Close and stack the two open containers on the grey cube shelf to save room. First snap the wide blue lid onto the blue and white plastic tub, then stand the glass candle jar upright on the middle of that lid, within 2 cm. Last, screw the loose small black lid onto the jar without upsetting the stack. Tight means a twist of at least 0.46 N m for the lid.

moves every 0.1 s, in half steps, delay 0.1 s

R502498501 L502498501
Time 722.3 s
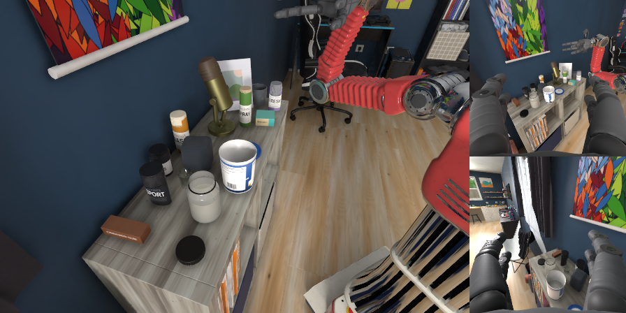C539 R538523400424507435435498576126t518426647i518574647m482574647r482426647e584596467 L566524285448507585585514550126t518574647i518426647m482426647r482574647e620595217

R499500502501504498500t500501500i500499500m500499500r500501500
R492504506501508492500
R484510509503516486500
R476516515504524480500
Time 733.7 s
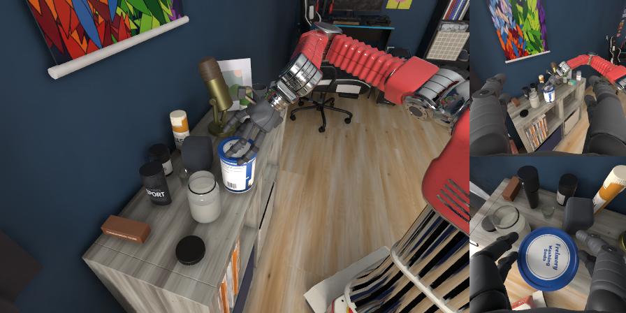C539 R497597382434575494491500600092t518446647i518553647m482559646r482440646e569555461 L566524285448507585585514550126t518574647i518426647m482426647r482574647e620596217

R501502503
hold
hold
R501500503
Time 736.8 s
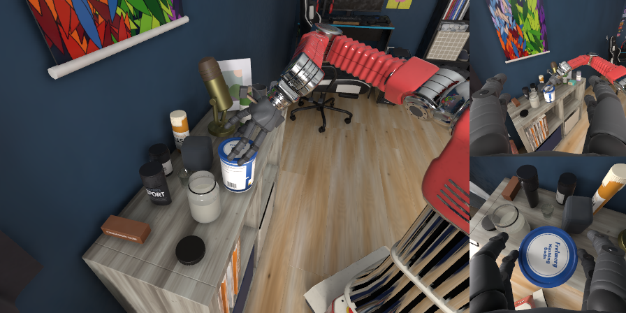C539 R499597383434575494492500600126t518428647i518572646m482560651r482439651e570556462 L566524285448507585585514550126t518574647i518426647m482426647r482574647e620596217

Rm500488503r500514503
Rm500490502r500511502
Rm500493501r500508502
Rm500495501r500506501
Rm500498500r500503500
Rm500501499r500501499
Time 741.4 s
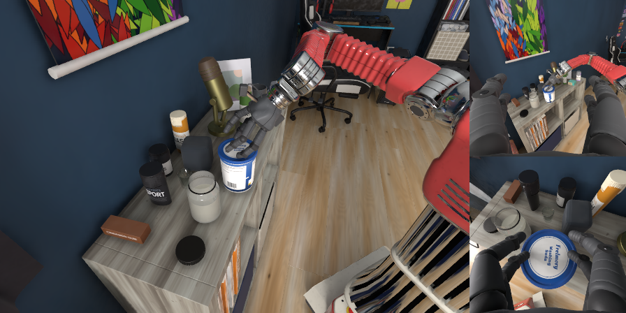C539 R498596382433574494491500600068t518458647i518542647m482542646r482460646e569554461 L566524285448507585585514550126t518574647i518426647m482426647r482574647e620596217

Rr500494502
Rt500499500i500502500m500503502r500492502
R501524504t500495500i500505500m500507502r500487501
R501514503t500492500i500509500m500512502r500482501
R500504500t500489500i500511500m500518501r500476500
R501494498t500489500i500511500m500525499r500471498
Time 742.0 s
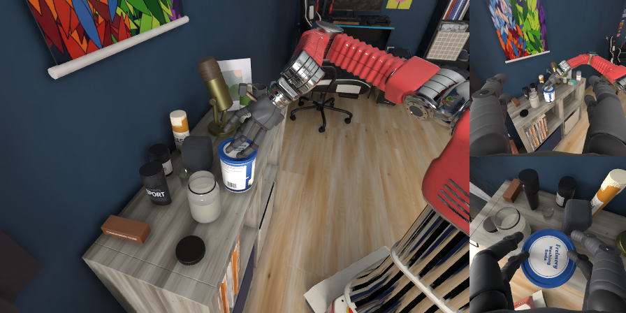C539 R498596382434575494491500600079t518452647i518547647m482542647r482456647e569554461 L566524285448507585585514550126t518574647i518426647m482426647r482574647e620596217

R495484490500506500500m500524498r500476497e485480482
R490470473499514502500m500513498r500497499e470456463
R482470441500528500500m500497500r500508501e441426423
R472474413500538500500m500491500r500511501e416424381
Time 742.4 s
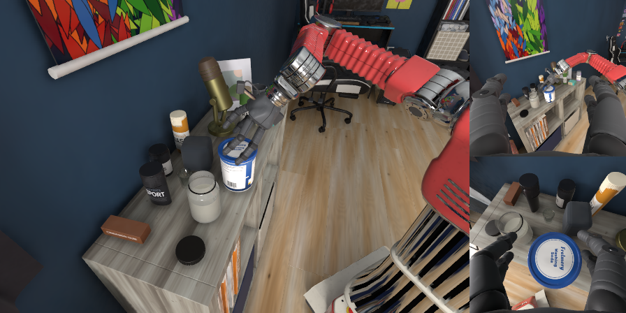C539 R496592379434575499498500600097t518443647i518556647m482567646r482433646e566549457 L566524285448507585585514550126t518574647i518426647m482426647r482574647e620595217

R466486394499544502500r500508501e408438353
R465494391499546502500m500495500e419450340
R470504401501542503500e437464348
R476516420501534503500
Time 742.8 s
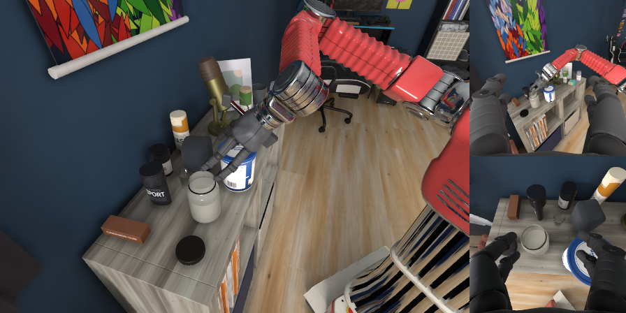C539 R489590358437575520530500595098t518443647i518556647m482558646r482443647e549536430 L566524285448507585585514550126t518574647i518426647m482426647r482574647e620595217

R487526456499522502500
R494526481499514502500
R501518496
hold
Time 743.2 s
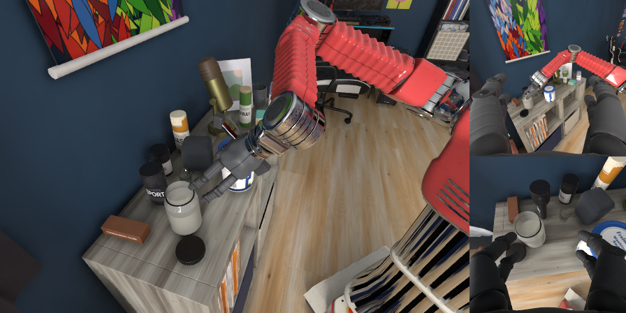C539 R487595350440574530544499590098t518443647i518556647m482557647r482443647e543534410 L566524285448507585585514550126t518574647i518426647m482426647r482574647e620595217

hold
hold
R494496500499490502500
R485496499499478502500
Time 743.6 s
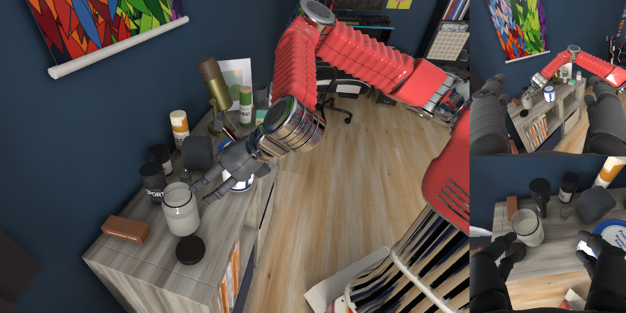C539 R487596350440574529543500590098t518443647i518556647m482557647r482443647e542534410 L566524285448507585585514550126t518574647i518426647m482426647r482574647e620595217

R475498498499466504500
R470498496501456504500e507518549
R466498495500450506500e509524556
R466498495500450506500e511522554
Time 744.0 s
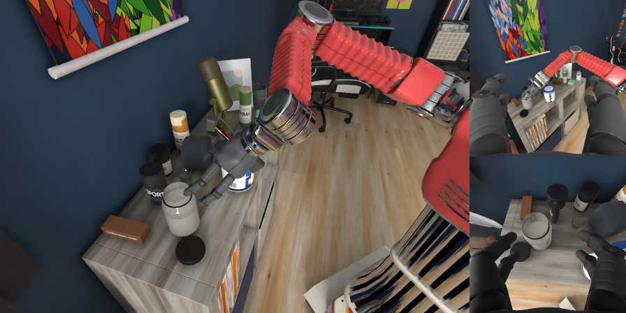C539 R481596348433573513519500598098t518443647i518556647m482557647r482443647e544536417 L566524285448507585585514550126t518574647i518426647m482426647r482574647e620595217

R470496496501456504500e510522546
R476494496501466504500e509518537
R484496499499476502500
R489498501499484502500
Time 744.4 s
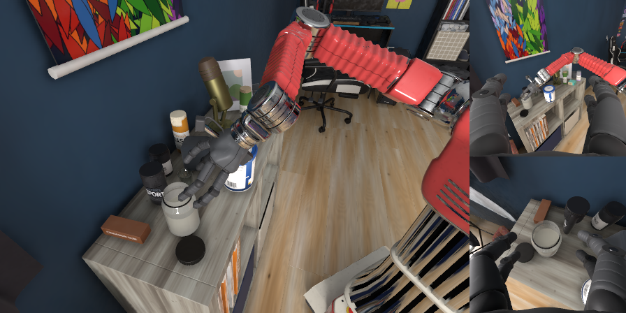C539 R475596347429570493491500600098t518443647i518556647m482557647r482443647e545540426 L566524285448507585585514550126t518574647i518426647m482426647r482574647e620596217

R496498501499492502500
hold
R502496501
hold
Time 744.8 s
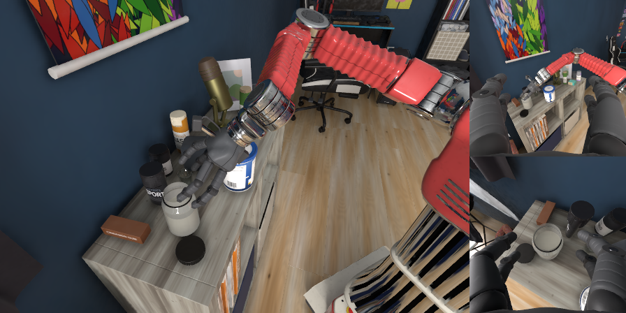C539 R473596347429570490485500599098t518443647i518556647m482557647r482443647e546541428 L566524285448507585585514550126t518574647i518426647m482426647r482574647e620596217

hold
R502498501
hold
R502500501
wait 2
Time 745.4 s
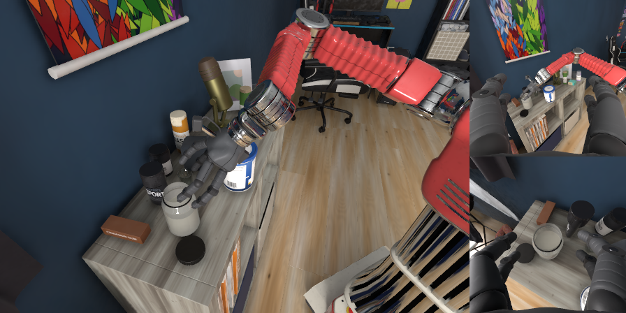C539 R473596347429570490486500599098t518443647i518556647m482557647r482443647e546541428 L566524285448507585585514550126t518574647i518426647m482426647r482574647e620596217

hold
R496506499
R490520499
R484536499
R478546497
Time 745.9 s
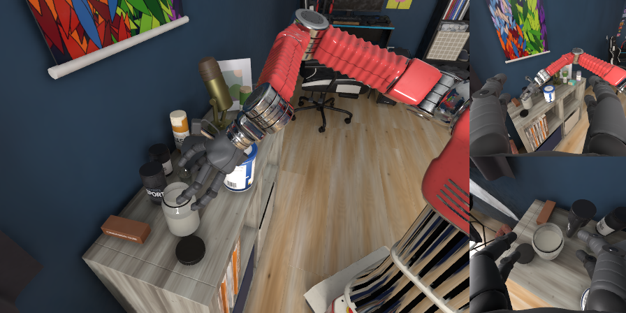C539 R472598346429570490486500599098t518443647i518556647m482557647r482443647e545542427 L566524285448507585585514550126t518574647i518426647m482426647r482574647e620596217

R476552496
R479550495e487506475
R484544499e491502478
R488534498
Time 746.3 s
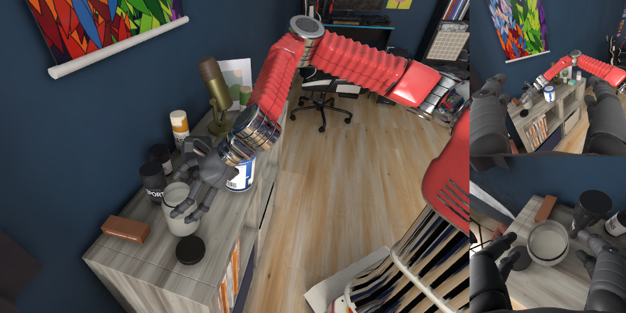C539 R468609346430570490486500599098t518443647i518556647m482557647r482443647e543545423 L566524285448507585585514550126t518574647i518426647m482426647r482574647e620596217

R494524500
R496514501
R497504501
hold
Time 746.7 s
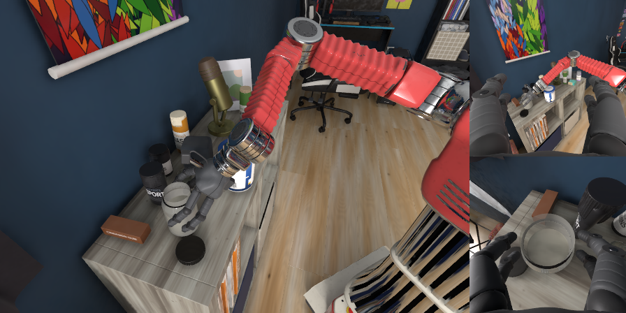C539 R465615345429570490486500599098t518443647i518556647m482557647r482443647e542546421 L566524285448507585585514550126t518574647i518426647m482426647r482574647e620596217

R502498501
hold
Ri500499500m500498500r500501500
Rt500503500i500496500m500495500r500504500
Rt500504500m500495500
Rt500504500i500496500m500495500r500504500
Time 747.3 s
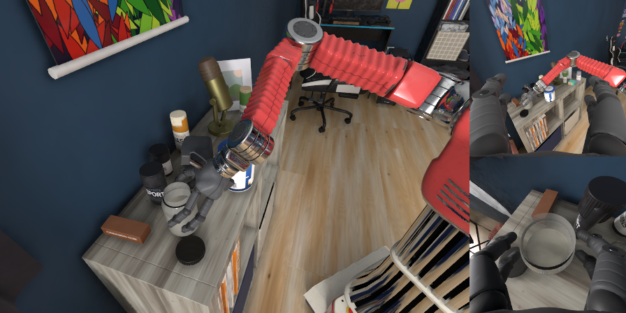C539 R465615345429570490486500599094t518444647i518555647m482554647r482445647e541546421 L566524285448507585585514550126t518574647i518426647m482426647r482574647e620596217

Rt500503500i500496500m500495500r500504500
Rt500502500i500496500m500495500r500504500
Rt500502500i500496500m500495500r500504500
Rt500503500i500495500m500495500r500505500
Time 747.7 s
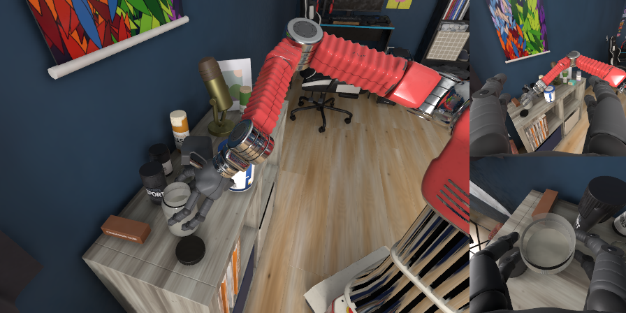C539 R465615345429570490486500599086t518448647i518550647m482549646r482449647e541546421 L566524285448507585585514550126t518574647i518426647m482426647r482574647e620596217

Rt500504500i500495500m500495500r500505500
Rt500504500i500495500m500495500r500505500
Rt500504500i500495500m500495500r500505500
Rt500503500i500495500m500495500r500505500
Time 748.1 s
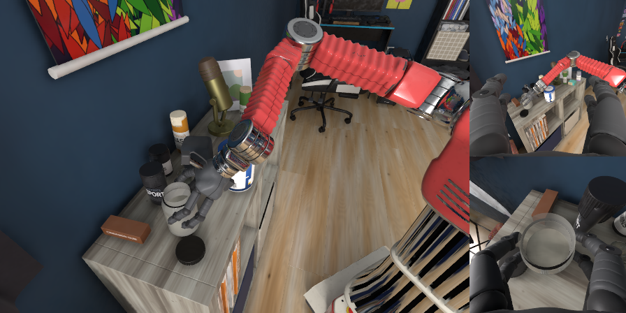C539 R465615345429570490486500599078t518452647i518545647m482544646r482454647e541546421 L566524285448507585585514550126t518574647i518426647m482426647r482574647e620596217

Rt500503500i500495500m500500501r500500499
Rt500503500i500495500m500501500r500499500
Rt500504500i500501500
Rt500505500i500501500
Ri500493500m500494500r500507500
Rt500514498i500476496m500478497r500523497
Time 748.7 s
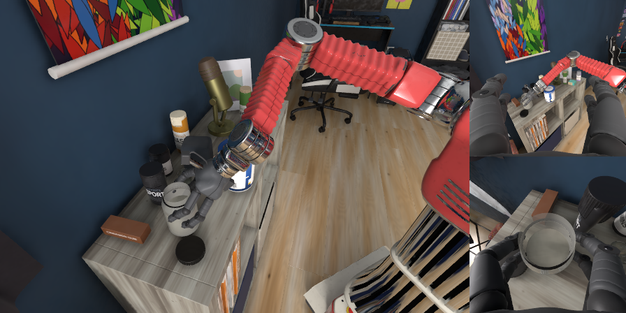C539 R465615345429570490486500599070t518457647i518543647m482545647r482454647e541546421 L566524285448507585585514550126t518574647i518426647m482426647r482574647e620596217

R502496501t500524495i500461490m500463491r500537492
Rt500528494i500458487m500459489r500540490
Rr500540490
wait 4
R500494500
hold
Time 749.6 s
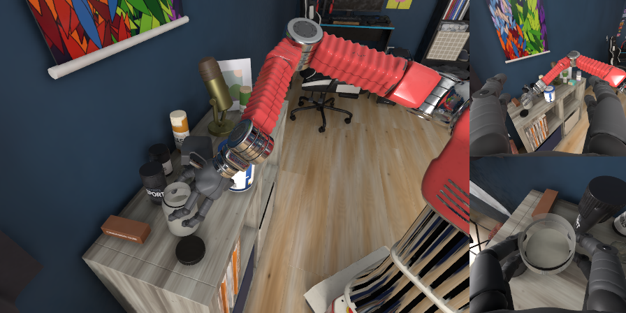C539 R465616345430570490486500599065t519459646i518540647m482542646r482458646e541546420 L566524285448507585585514550126t518574647i518426647m482426647r482574647e620596217

hold
hold
R502484501
R504472501
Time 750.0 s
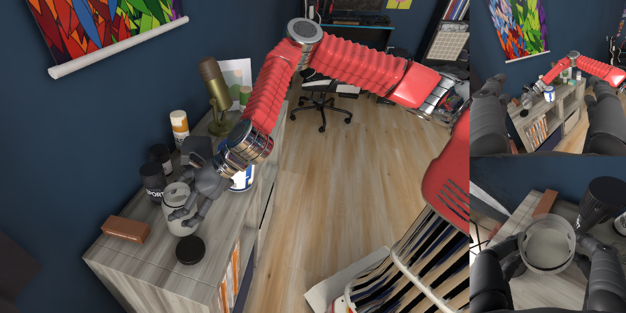C539 R465615345430570490486500599065t519459646i518540647m482542646r482458646e541546420 L566524285448507585585514550126t518574647i518426647m482426647r482574647e620596217

R504454501
R504438501
R502418501500500500500
R505406504e515474513
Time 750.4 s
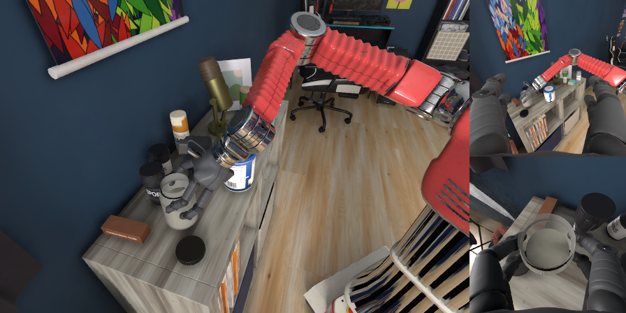C539 R465606345429570490485500599065t519459646i518540647m482542646r482458646e543542421 L566524285448507585585514550126t518574647i518426647m482426647r482574647e620596217

R513400511e519472519
R522406522501500498500e524472529
R534418537
R547432549
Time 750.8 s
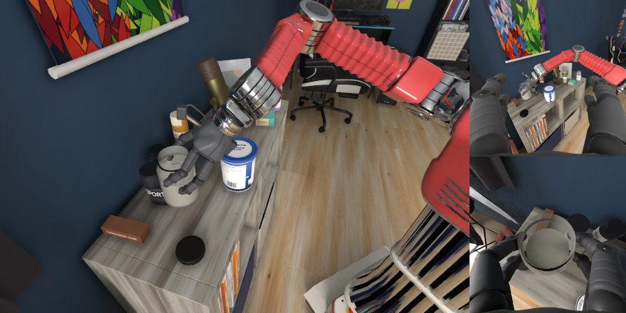C539 R468588348430571490485500599065t519459646i518540647m482541646r482458646e547536425 L566524285449507585585514550126t518574647i518426647m482426647r482574647e620596217

R557452562501500498500
R562462567
R565472570
R563476570501500498500e543534573
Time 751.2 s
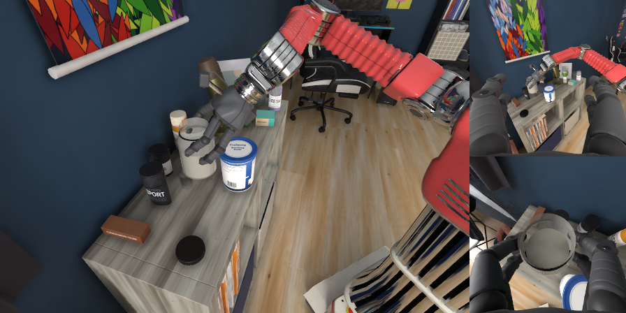C539 R479579360431571489485500599065t519459646i518540647m482541646r482458646e555535439 L566524285449507585585514550126t518574647i518426647m482426647r482574647e621596217

R554482558
R545486547
R532488532501502498500
R521490524
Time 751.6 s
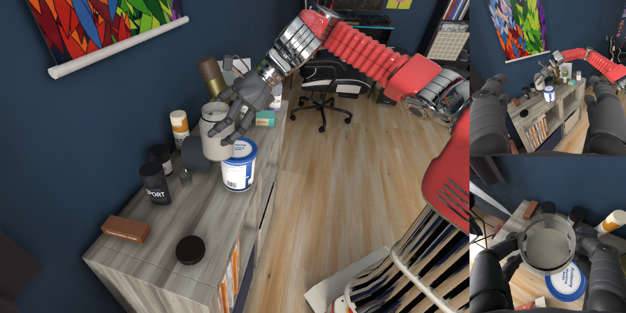C539 R490576372431572489485500599065t519459646i518540647m482541646r482458646e563542451 L566524285449507585585514550126t518574647i518426647m482426647r482574647e621596217

R511492512
hold
hold
hold
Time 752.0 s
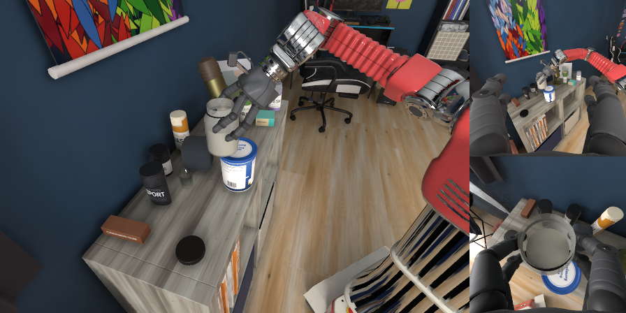C539 R491576374432572490485500599065t519459646i518540647m482541646r482458646e565544454 L566524285448507585585514550126t518574647i518426647m482426647r482574647e621596217

R511498510
R521500520
R530502529499500502500
R533502534
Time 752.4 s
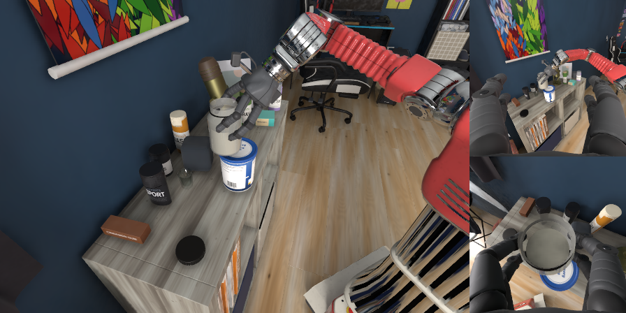C539 R494576376432572490486500599065t519459646i518540647m482541646r482458646e566545456 L566524285448507585585514550126t518574647i518426647m482426647r482574647e621596217

R535508535499500502500
R533512532499500502500
R522516522
R511516510
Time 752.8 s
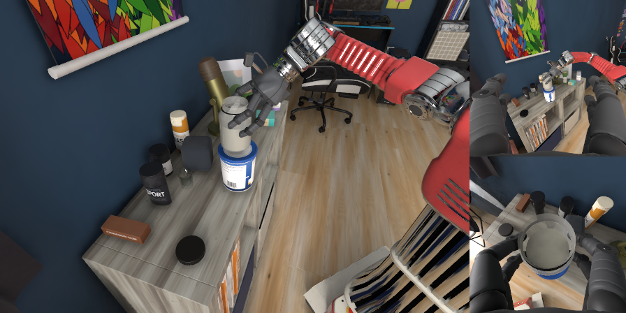C539 R500579383431571489485500599065t519459646i518540647m482541646r482458646e571554462 L566524285449507585585514550126t518574647i518426647m482426647r482574647e621596217

R503514503
R502510501
R502506501
R502502501
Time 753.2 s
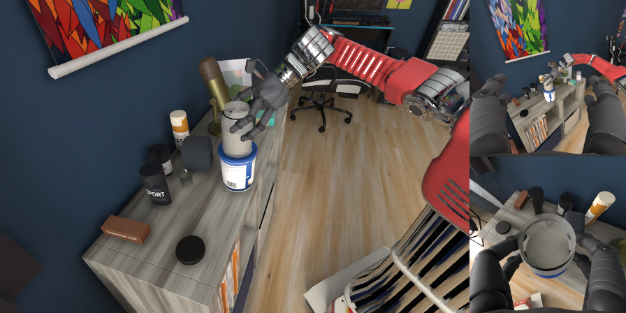C539 R500583383431571490485500599065t519459646i518540647m482541646r482458646e572557464 L566524285448507585585514550126t518574647i518426647m482426647r482574647e620596217

R503500499
hold
hold
R502496501
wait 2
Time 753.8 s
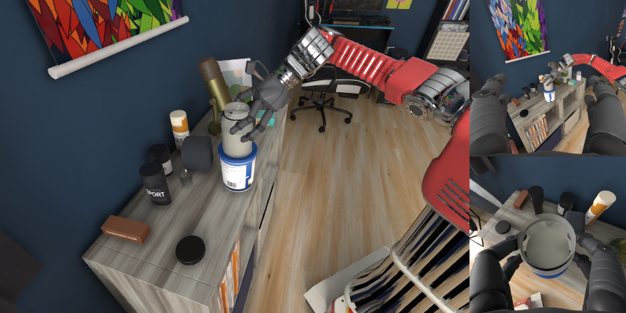C539 R500583383431571490485500599065t519459646i518540647m482541646r482458646e572557464 L566524285448507585585514550126t518574647i518426647m482426647r482574647e621596217

hold
R502498501t500516497i500475495m500476496r500525496
Rt500503500i500495500m500496500r500504500
R502500501t500499500i500501500m500501500r500499500
hold
Rt500499500
Ri500500501m500500501r500499500
Rt500496500i500503500m500503500r500496500
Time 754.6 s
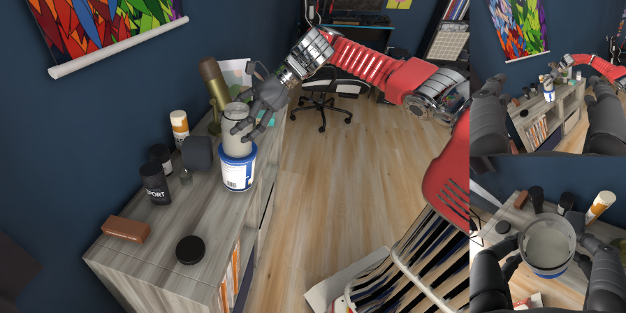C539 R500583383431571490485500599070t519456647i518543647m482544646r482456646e572557464 L566524285448507585585514550126t518574647i518426647m482426647r482574647e621596217

Rt500492500i500509500m500507500r500492500
Rt500489500i500511499m500510500r500490500
R502496501t500489500i500512500m500511500r500489500
Rt500494500r500494500
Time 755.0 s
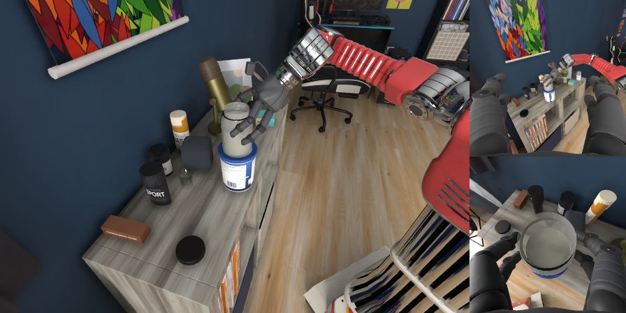C539 R500584383431571490485500599088t519448647i518551647m482552647r482447647e572557464 L566524285448507585585514550126t518574647i518426647m482426647r482574647e621596217

Ri500504500
hold
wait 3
R504492501
R506478502
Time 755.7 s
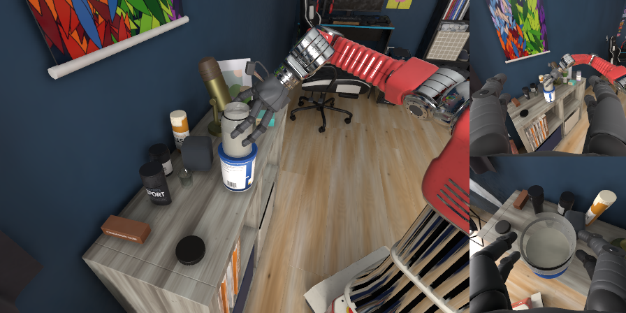C539 R500584383431571490485500599097t519444647i518557647m482557647r482443647e572557464 L566524285448507585585514550126t518574647i518426647m482426647r482574647e621596217

R510458501
R513436500
R512424496500498500500
R505418485
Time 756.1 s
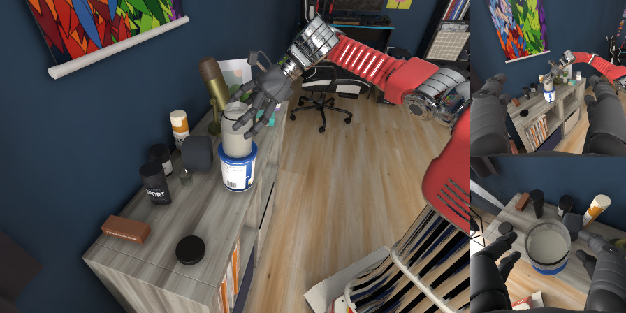C539 R502577383431571490486500599097t519444647i518557647m482557647r482443647e572555463 L566524285448507585585514550126t518574647i518426647m482426647r482574647e621596217

R491428470500496500500
R472440446500494500500
R455458428499492502500e466430444
R442478415499492502500e457438433
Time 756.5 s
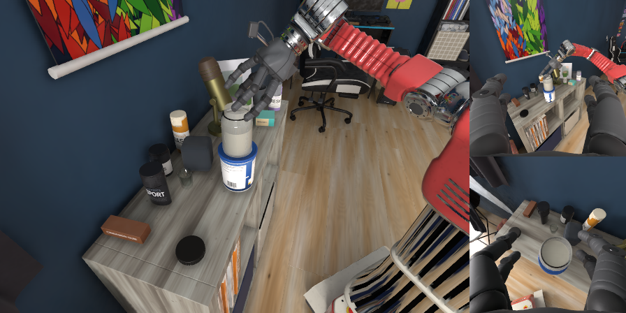C539 R500562377431571487483500598097t519444647i518557647m482557647r482443647e570543458 L566524285448507585585514550126t518574647i518426647m482426647r482574647e621596217

R439498412499490502500
R440518410499490502500
R448540415499490502500
R458562425499490502500
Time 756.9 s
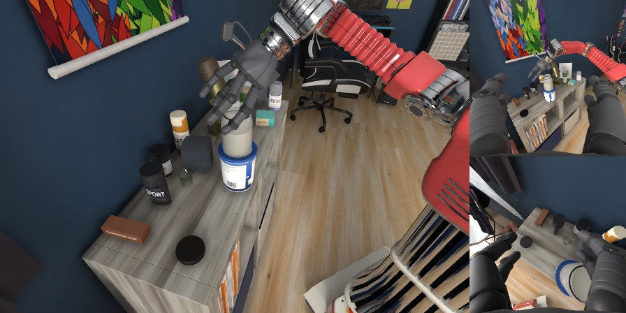C539 R488561359432571483477500597097t519444647i518557647m482557647r482443647e561531443 L566524285448507585585514550126t518574647i518426647m482426647r482574647e621596217

R467580434499490502500e459514452
R476588441499490502500
R481594445499490502500
R481596443499490502500
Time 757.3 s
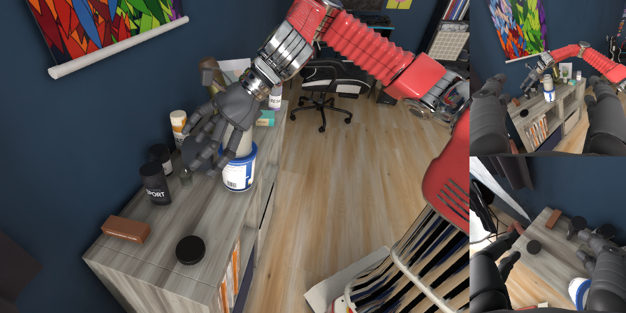C539 R480576345433571479470500596097t519444647i518557647m482557647r482443647e553531432 L566524285448507585585514550126t518574647i518426647m482426647r482574647e621596217

R481594445497492501500e463530454
R481594445497492501500e462538451
R481596449499492502500
R482600454499492502500
